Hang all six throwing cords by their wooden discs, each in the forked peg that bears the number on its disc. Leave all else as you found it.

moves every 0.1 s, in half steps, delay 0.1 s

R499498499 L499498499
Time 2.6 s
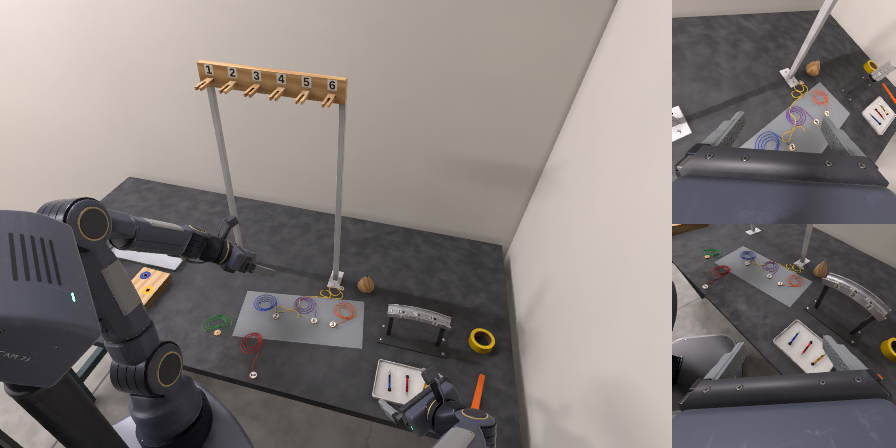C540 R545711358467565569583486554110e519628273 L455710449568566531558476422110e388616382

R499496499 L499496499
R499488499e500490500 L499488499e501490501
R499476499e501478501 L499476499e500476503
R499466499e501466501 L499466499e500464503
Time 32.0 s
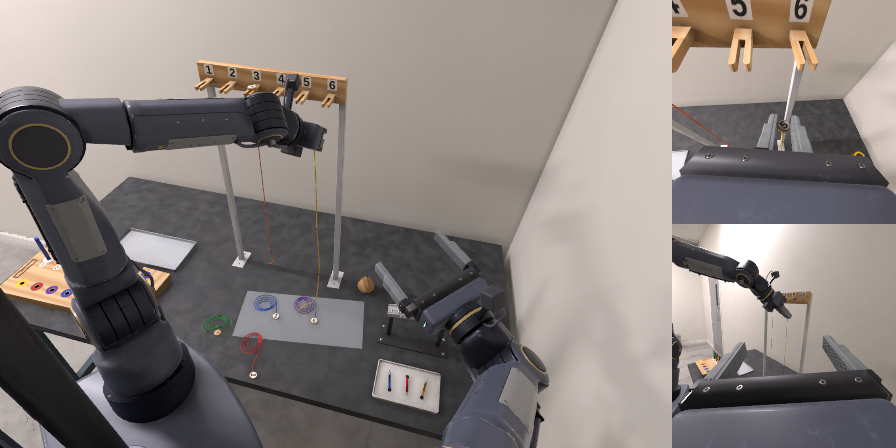C540 R534613368449483585586484548110e522581266 L491603450532558575592500461019e406561364

L463412507504494498500e468500508
L468424505504496498500e471502511
L472440504
L477458501
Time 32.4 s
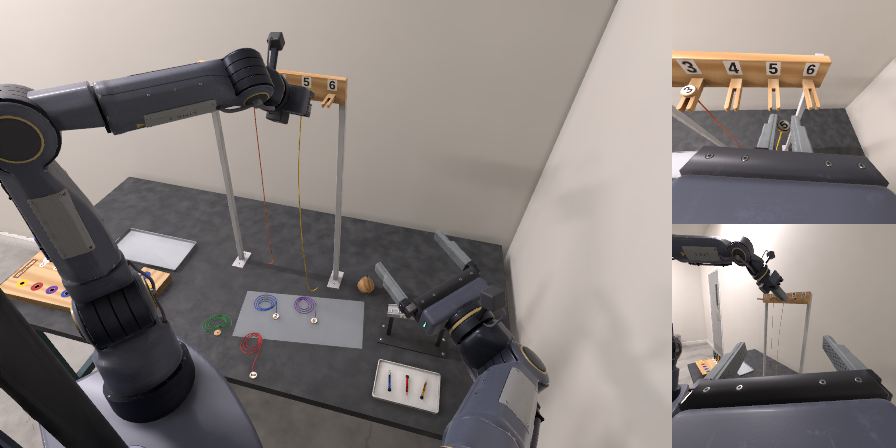C540 R534613368449483585586484548110e522581266 L484588451530556577593500464019e399561367

L483468500
L489484500
hold
hold
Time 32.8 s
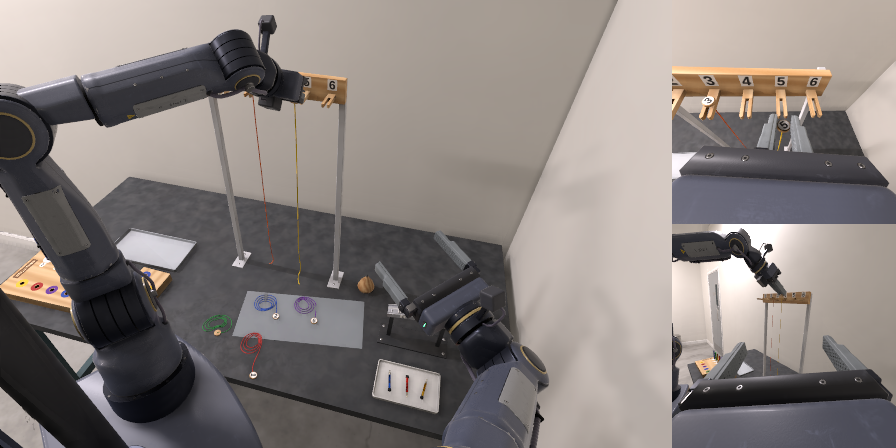C540 R534613368449483585586484548110e522581266 L482584451530556578593500464019e396562368

hold
hold
L497498497
hold
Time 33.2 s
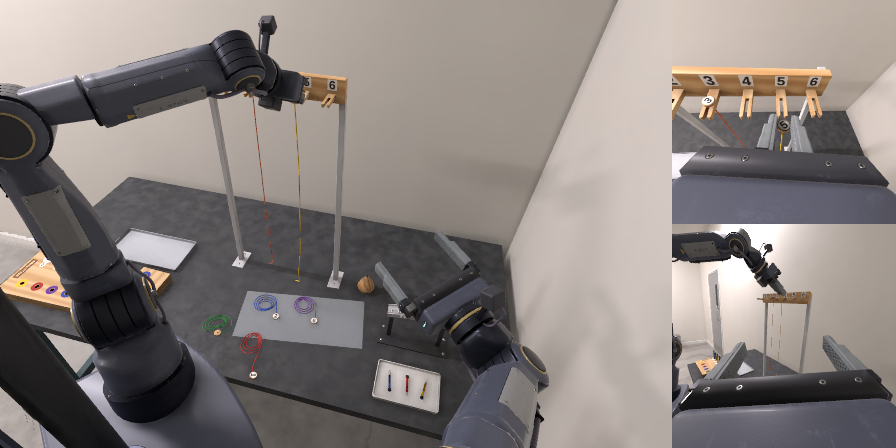C540 R534613368449483585586484548110e522581266 L482584451530556578593500464019e397562368

hold
hold
hold
hold
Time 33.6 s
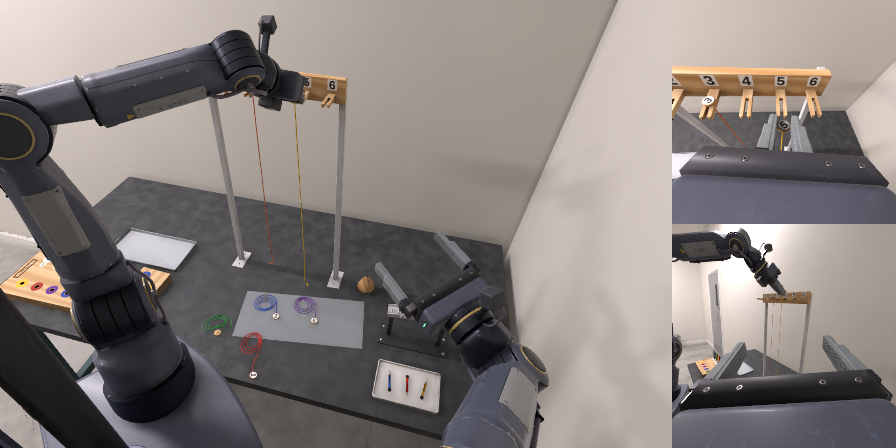C540 R534613368449483585586484548110e522581266 L482584451530556578593500464019e396562368

L497500497
hold
hold
L496498499
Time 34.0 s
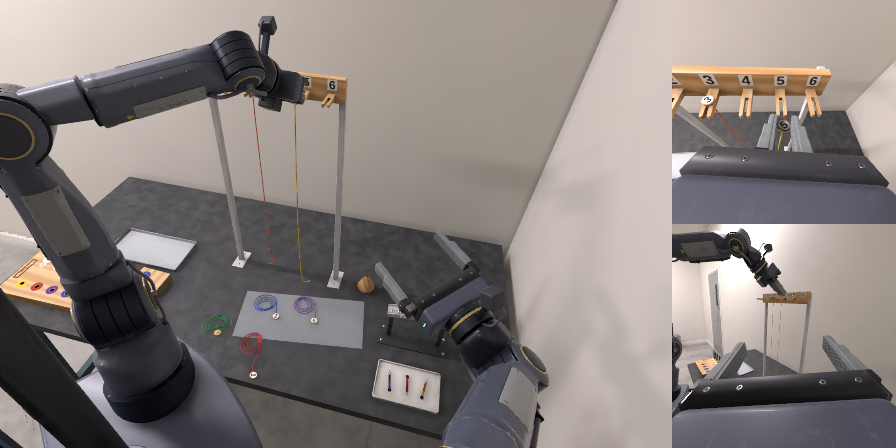C540 R534613368449483585586484548110e522581266 L482584451530556578593500464019e396562368

hold
hold
hold
hold
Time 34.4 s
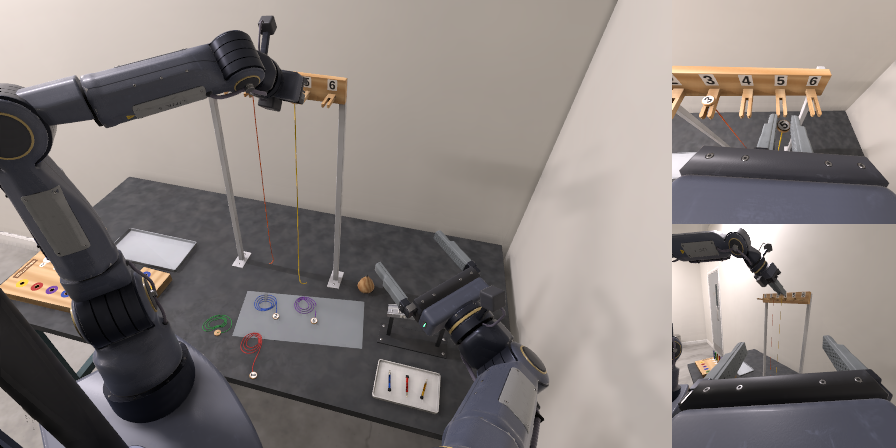C540 R534613368449483585586484548110e522581266 L482584451530556578593500464019e396562368

hold
hold
hold
L502500513
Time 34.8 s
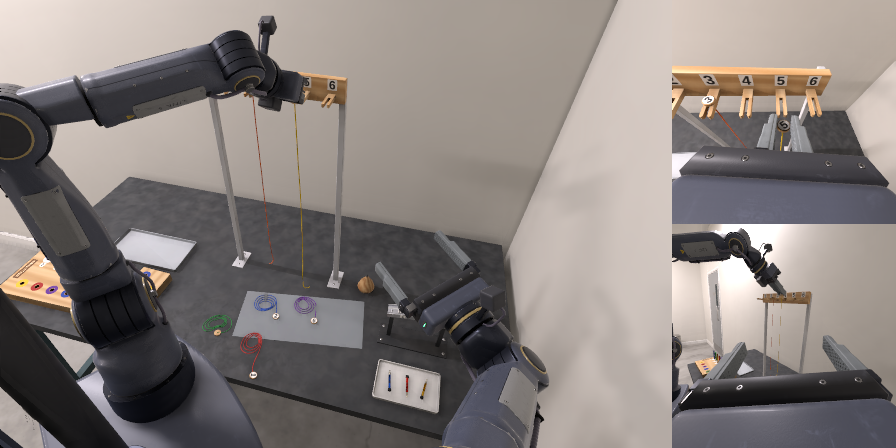C540 R534613368449483585586484548110e522581266 L482584451530556578593500464019e396562368

L505502527
L507502537
L508500541500500500500
L507500539
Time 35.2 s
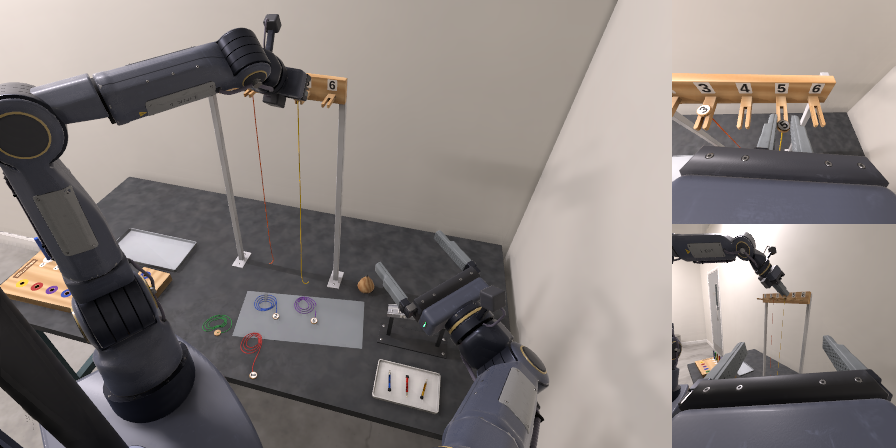C540 R534613368450483585586484548110e522581266 L484585458529556578593500465019e403561369

L507500534
L502500521
L500502511500500500514
hold
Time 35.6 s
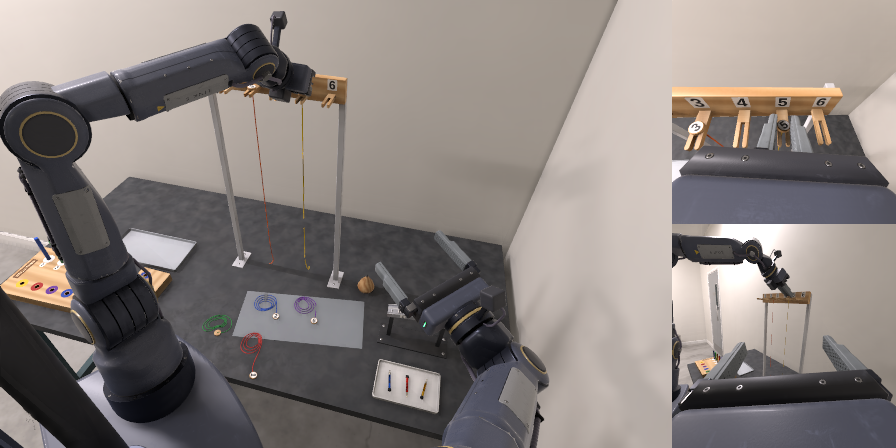C540 R534613368449483585586484548110e522581266 L486585464529556578593500464019e407561369

hold
hold
hold
hold
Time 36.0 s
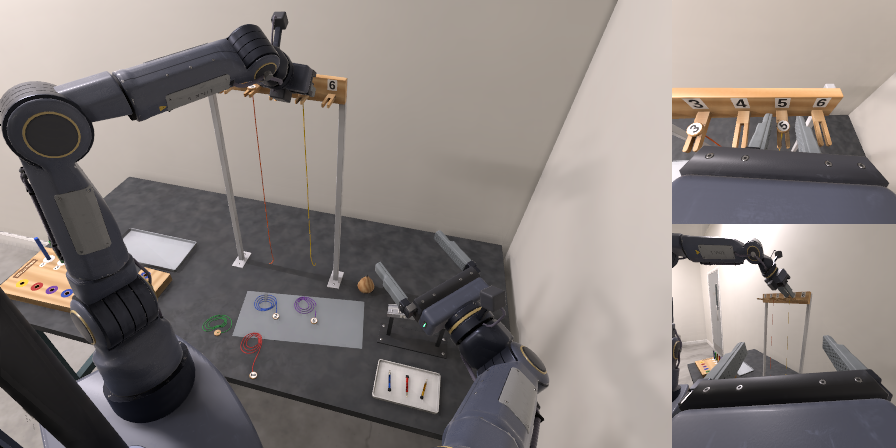C540 R534613368449483585586484548110e522581266 L486585464529556577593500464033e408561369

hold
hold
hold
hold
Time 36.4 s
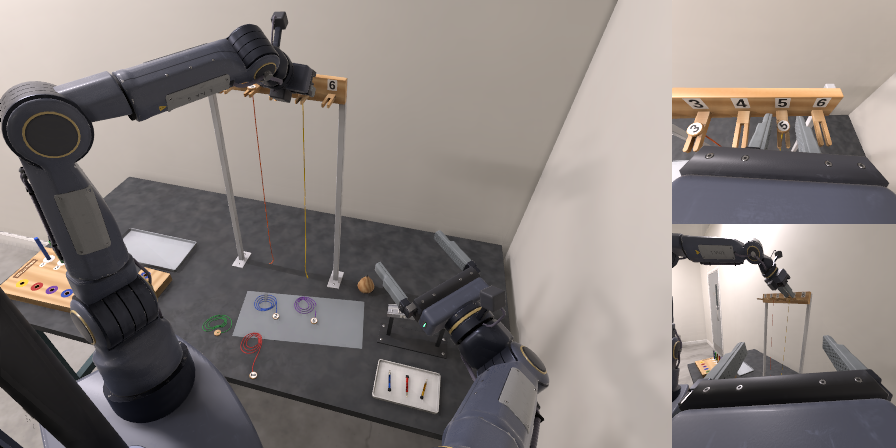C540 R534613368449483585586484548110e522581266 L486585464529556577593500465033e408561369

hold
hold
hold
hold
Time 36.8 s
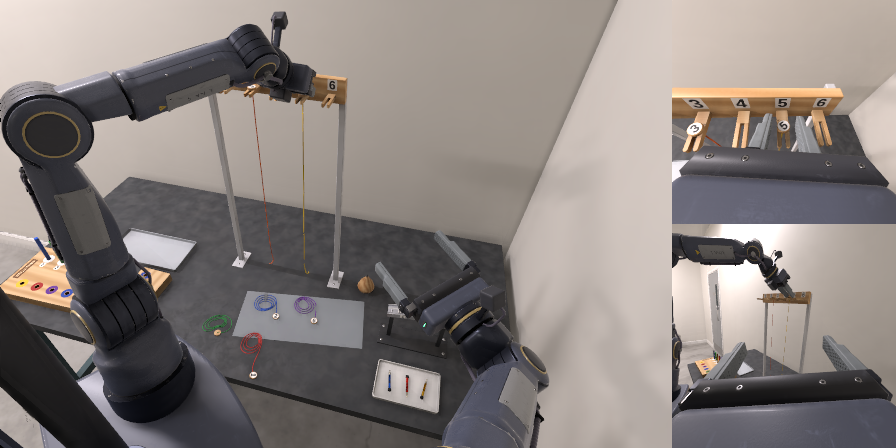C540 R534613368449483585586484548110e522581266 L486585464529556577593500465033e408561369

hold
hold
hold
hold
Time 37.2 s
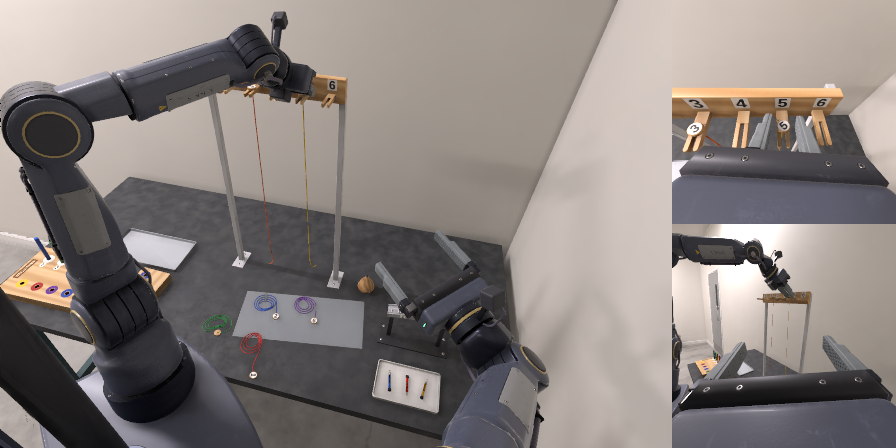C540 R534613368449483585586484548110e522581266 L486585464529556577593500465033e408561369

L492498482
L488496461
L484498438e454500490
L484512430e449502493
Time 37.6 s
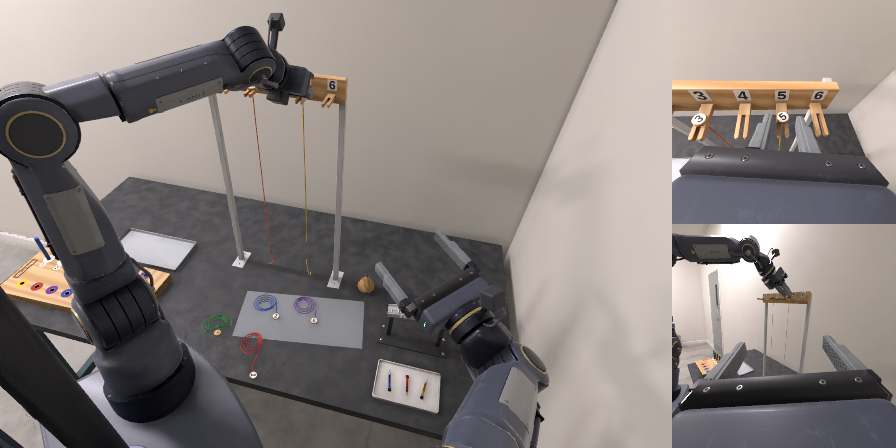C540 R534613368449483585586484548110e522581266 L484585457529556578593500464033e401561368

L492546429496502502500e455504498
L498580435493506502500e466504498
L503600448490508505500
L506604459487510505500
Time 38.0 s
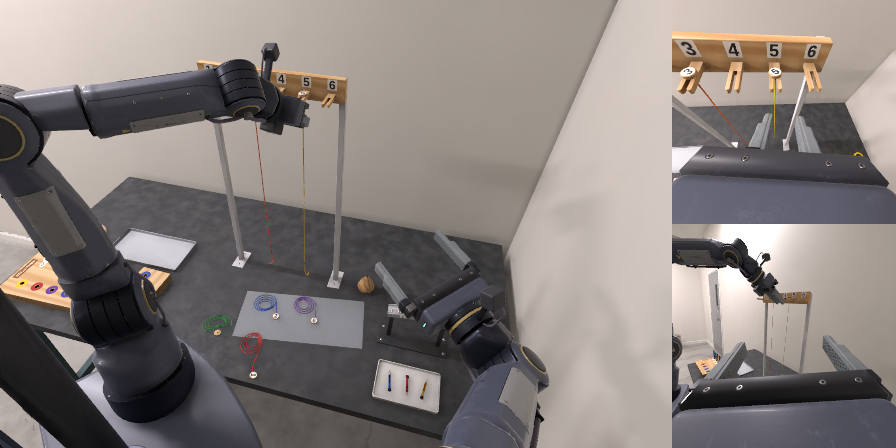C540 R534613368449483585586484548110e522581266 L484599443532559574592500461033e394562368

L508610466487510505500
L508612466487512505500
L508610469486514506500
L506612470485514507500
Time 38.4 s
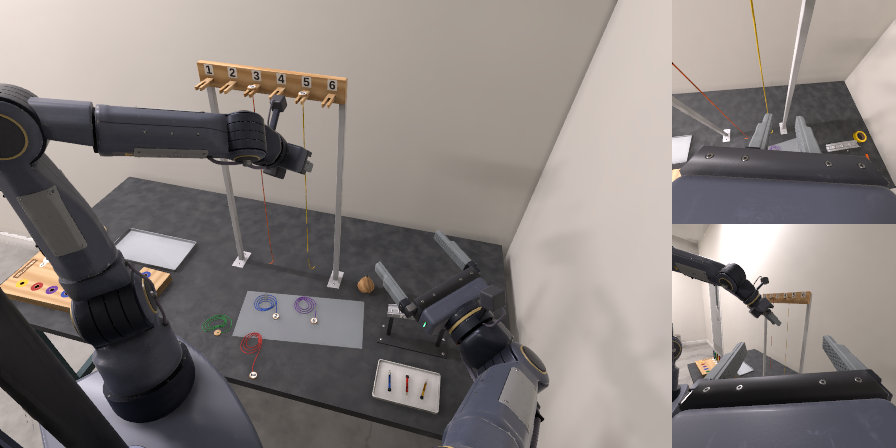C540 R534613368449483585586484548110e522581266 L486623436535567566588500453033e396561369

L505614474483514509500
L504614476483516509500
L504610479486516509500
L504612482486516509500
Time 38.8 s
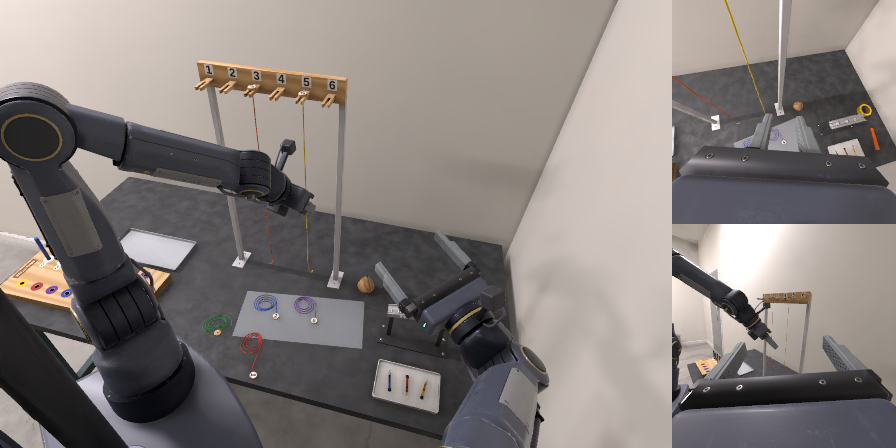C540 R534613368450483585586484548110e522581266 L487648432536576554583500444033e409561367

L502614483485516510500
L502614486485516510500
L501612487486516509500
L500612489486516509500
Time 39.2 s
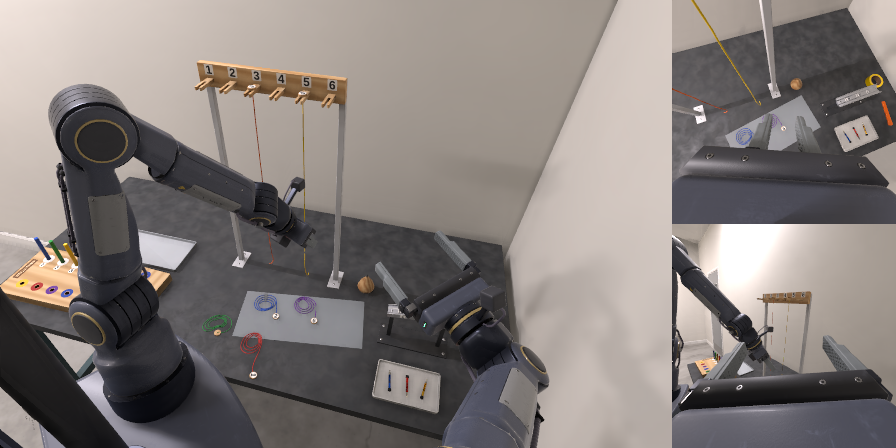C540 R534613368450483585586484548110e522581266 L489672429535584542576500435033e427564373

L501612490488516510500
L500614492488514510500
L500612494490512510500
L498612496492512509500
